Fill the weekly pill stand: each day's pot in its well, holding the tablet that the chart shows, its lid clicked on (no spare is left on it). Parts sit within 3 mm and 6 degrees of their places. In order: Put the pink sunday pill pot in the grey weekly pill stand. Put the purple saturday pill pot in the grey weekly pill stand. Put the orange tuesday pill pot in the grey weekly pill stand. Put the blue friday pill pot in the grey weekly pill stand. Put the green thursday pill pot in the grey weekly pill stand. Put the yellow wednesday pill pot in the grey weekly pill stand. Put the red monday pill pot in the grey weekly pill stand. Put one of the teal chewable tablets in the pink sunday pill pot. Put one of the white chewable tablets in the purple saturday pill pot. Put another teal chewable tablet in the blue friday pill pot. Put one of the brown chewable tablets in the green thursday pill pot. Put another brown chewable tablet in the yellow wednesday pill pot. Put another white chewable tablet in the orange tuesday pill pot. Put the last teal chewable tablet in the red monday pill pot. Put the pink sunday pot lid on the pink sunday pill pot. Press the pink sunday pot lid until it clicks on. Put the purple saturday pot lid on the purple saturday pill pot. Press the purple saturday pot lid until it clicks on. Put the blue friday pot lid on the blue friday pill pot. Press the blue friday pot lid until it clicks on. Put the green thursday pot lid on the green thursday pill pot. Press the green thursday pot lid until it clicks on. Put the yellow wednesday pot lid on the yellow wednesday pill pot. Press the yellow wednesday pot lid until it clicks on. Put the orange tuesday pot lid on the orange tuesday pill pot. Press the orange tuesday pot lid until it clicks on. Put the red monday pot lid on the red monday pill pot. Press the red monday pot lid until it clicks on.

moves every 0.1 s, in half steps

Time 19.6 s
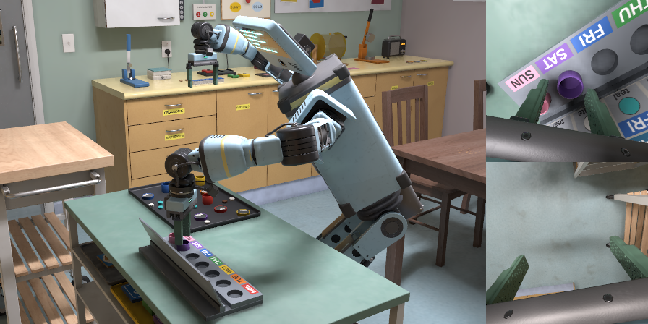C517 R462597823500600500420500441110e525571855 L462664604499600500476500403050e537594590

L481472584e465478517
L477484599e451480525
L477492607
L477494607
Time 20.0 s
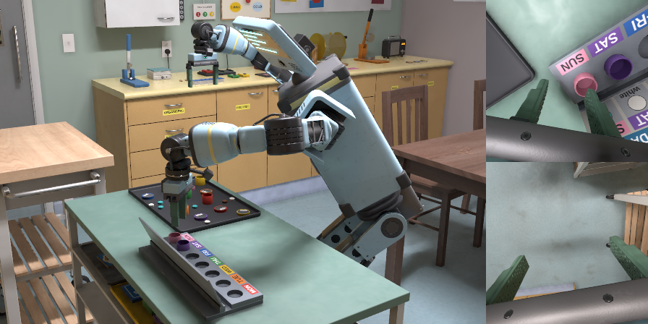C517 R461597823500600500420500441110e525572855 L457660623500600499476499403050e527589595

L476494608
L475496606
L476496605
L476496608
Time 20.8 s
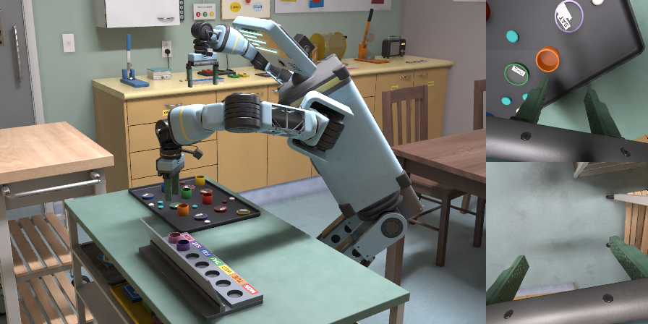C517 R461597823500600500420500441110e525571855 L447659669500600499476499403050e501581619

L476504608e448522569
L477504602e453546558
L485506572e466550539
L491504546e479550519
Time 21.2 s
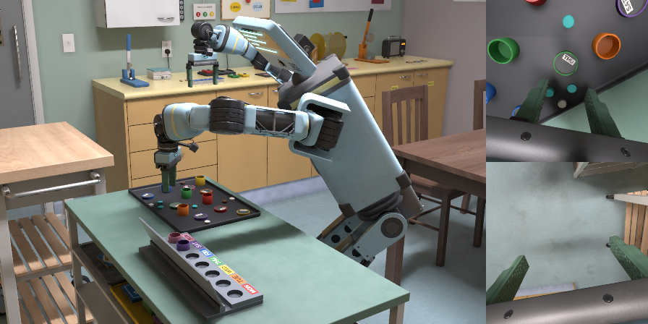C517 R461597823500600500420500441110e525572855 L443660689500600499476499403050e491587632

Re501502502 L495502531e486578505
L495500521503500500500e488598501
L495502506502498499500e498566497
L497502500500498500500e498524501
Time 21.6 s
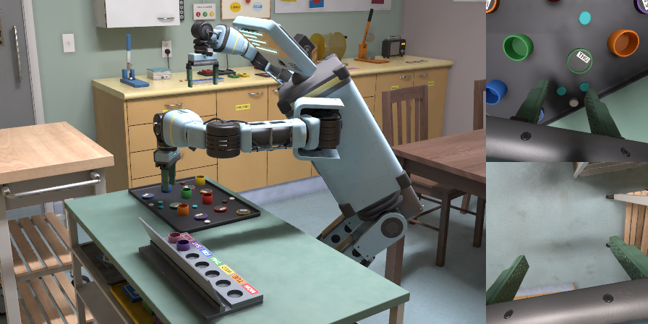C517 R461597823500600500420500441110e525572855 L441660694501600500477500403050e489603633

hold
hold
hold
L502502499
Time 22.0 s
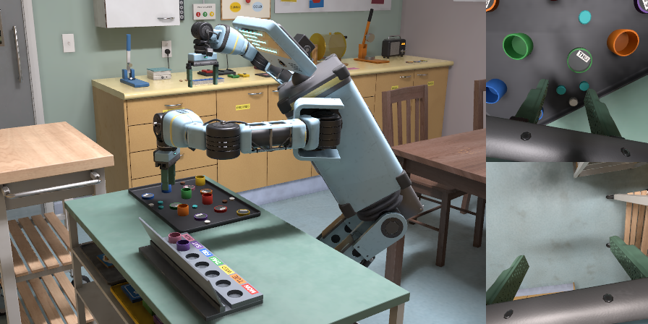C517 R462597823500600500420500441110e525572855 L441660694500600500477500403050e489603633

L508504487e508488484
L516506474e513480474
L528508456e523474457
L539514441e534478441
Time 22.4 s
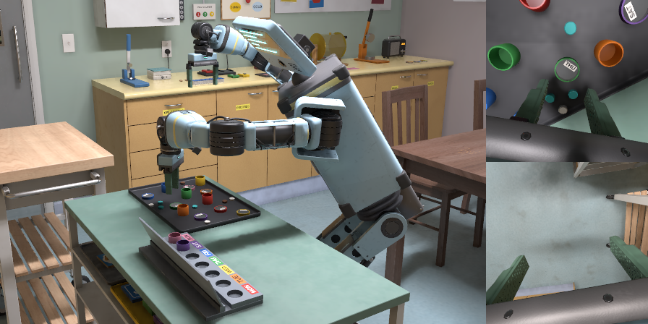C517 R461597823500600499420500441110e525572855 L446662687500600500477500403050e492600628

L543514433e543486433
L541514437500502500500e542486441
L533512450e533488457
L521506468
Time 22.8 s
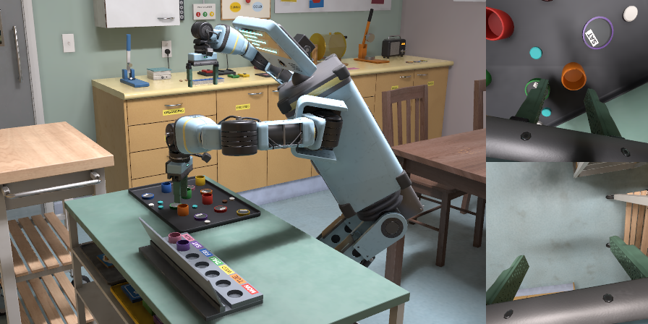C517 R462597823500600499420499441110e525572855 L454664675500600500476500403050e500597616

L512506482
L503500493
hold
hold
L500516500
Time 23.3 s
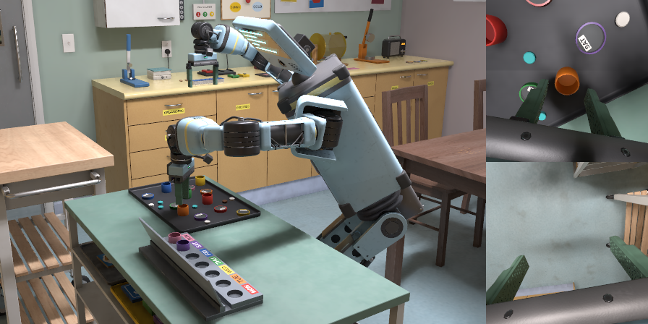C517 R462597823500600500420500441110e525572855 L455665673500600500476500403050e502597613

L500532500
L502538499
L502532499e496494505
L500518500
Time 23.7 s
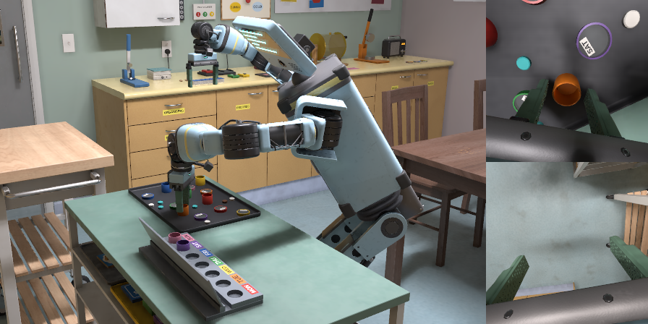C517 R461597823500600500420500441110e525572855 L455672673500600500476500403050e501598614

hold
hold
L500500500500500500482
hold
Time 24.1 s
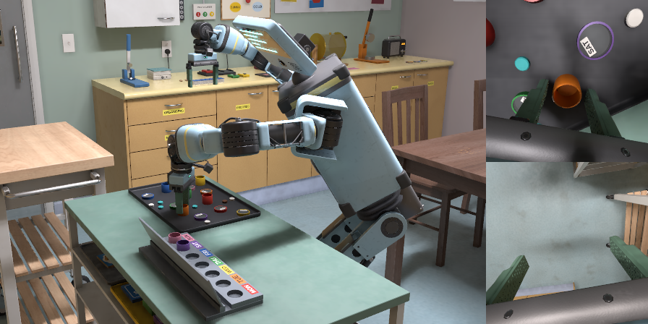C517 R462597823500600500420500441110e525572855 L455672673500600500476500403048e501597615

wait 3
L500500500500500500495
hold
hold
L500480500
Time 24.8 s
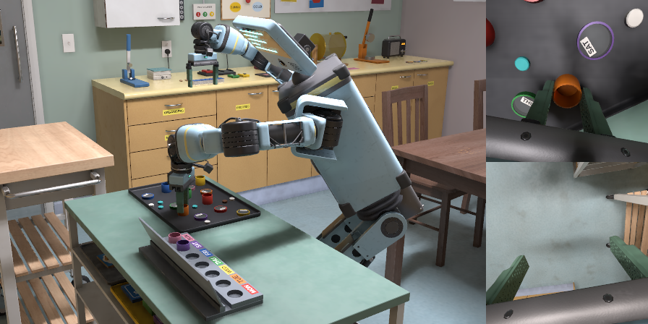C517 R462597823500600500420500441110e525572855 L455672673500600500476500403035e501597615

L502460496
L507440478
L513434456
L521448429
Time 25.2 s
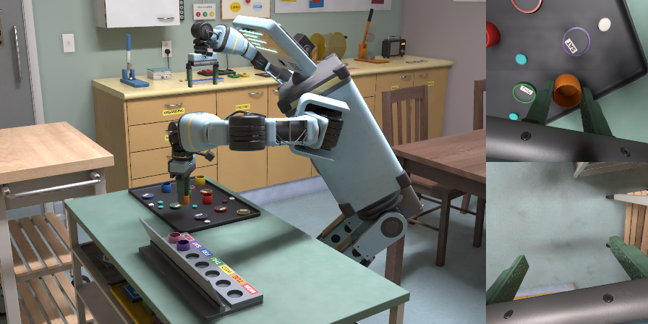C517 R462597823500600499420500441110e525572855 L457659667499600500476500403035e505592610

L527472407e567508438
L531488398
L531492398
L532494399
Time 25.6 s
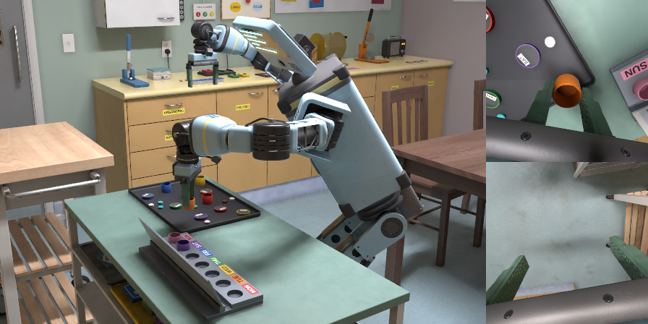C517 R462597823500600499420499441110e525572855 L463656645499600500476500403035e521594598

L532496396499500498500
L531496398
L531496398
L532498396
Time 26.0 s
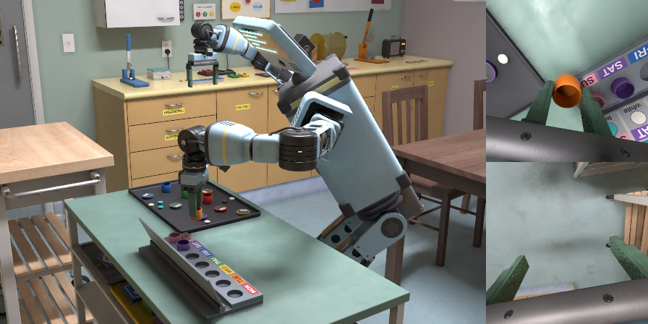C517 R461597823500600499420499441110e525572855 L470656623500600500476500403035e537598589

L531498395
L529500396
L531502398
L532502399
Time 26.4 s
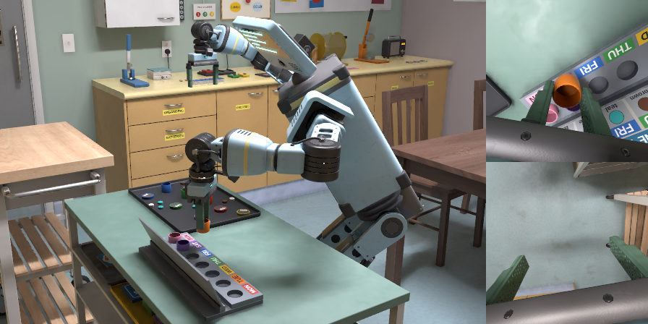C517 R462597823500600499420500441110e525572855 L477656601500600500476500403035e551603586

L531502398
L531502398
L531504398e529510496
L531504395e522506497
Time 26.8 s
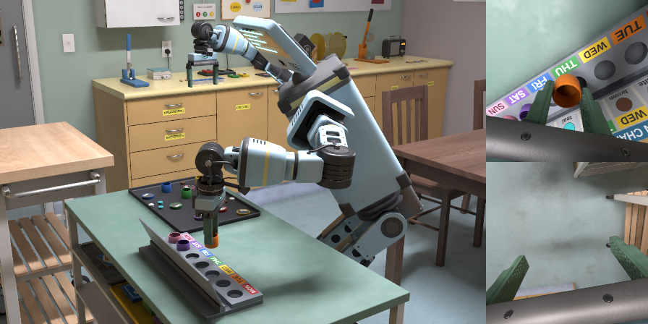C517 R462597823500600499420499441110e525572855 L484656579500600501476501403035e560607585

L531504398499500498500e516502498
L531506402
L527504407
L523504425
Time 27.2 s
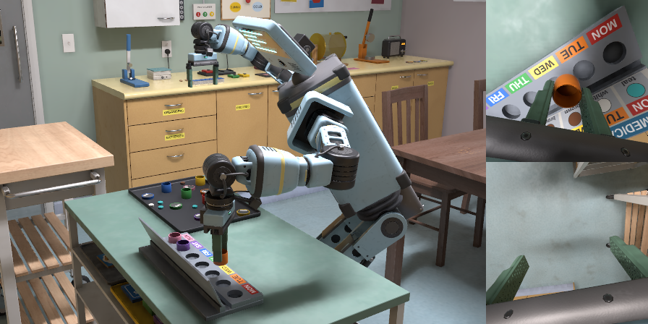C517 R462597823500600500420499441110e525572855 L490657558500600501476501403035e562608585

L516502450
L507502475
L500500493
hold
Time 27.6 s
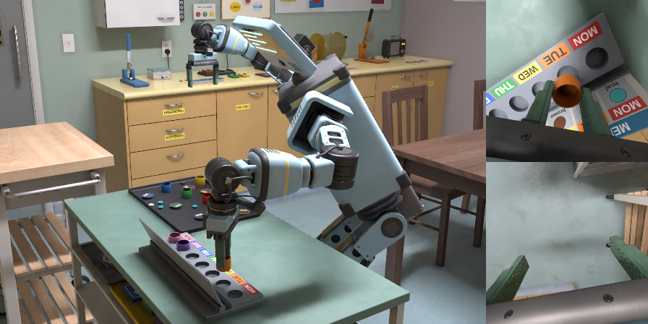C517 R462597823500600500420500441110e525572855 L491658553500600500476500403035e561608585

hold
L499516498
L499532498
L499542498
